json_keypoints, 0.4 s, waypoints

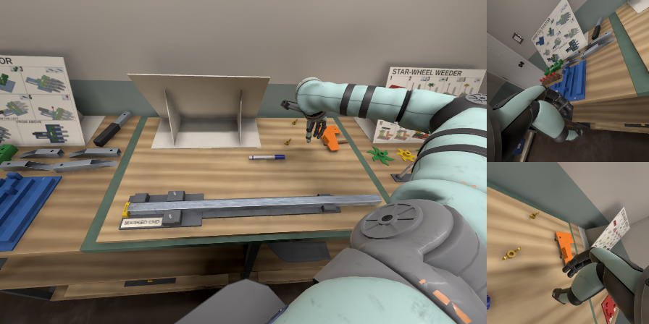R 394 -546 118, -16 3 -99, 13 -99 -5, 32, tips 12 17 104, 18 61 106, 3 62 105. L 420 326 146, 0 0 -100, -98 -18 0, 32, tips 13 -17 105, 18 -61 106, 3 -62 106. Base. Head -33 44. Camera 114 -45 549, 53 -40 -75, -55 -84 6
{"right": {"points": [412.8, -549.2, 236.3, 390.5, -519.8, 119.1, 397.5, -571.6, 116.5], "thumb": [12.4, 16.6, 104.2], "index": [17.6, 61.4, 105.7], "middle": [3.2, 61.6, 105.2]}, "left": {"points": [420.5, 326.7, 266.4, 394.9, 321.7, 146.5, 445.8, 330.9, 146.4], "thumb": [12.7, -17.2, 104.7], "index": [17.6, -61.3, 105.6], "middle": [3.5, -61.8, 105.6]}, "base": [0.0, 0.0, 0.000], "head": [-0.581, 0.761]}

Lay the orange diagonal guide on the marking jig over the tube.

{"right": {"points": [436.6, -689.7, 202.9, 422.9, -656.0, 85.6, 403.9, -705.2, 85.5], "thumb": [12.6, 16.6, 104.2], "middle": [3.2, 61.4, 105.3]}, "left": {"points": [421.0, 326.1, 266.4, 395.4, 321.1, 146.5, 446.2, 330.3, 146.4], "thumb": [12.9, -17.1, 104.6], "index": [17.5, -60.6, 105.6], "middle": [3.5, -61.0, 105.6]}, "head": [-0.579, 0.760]}
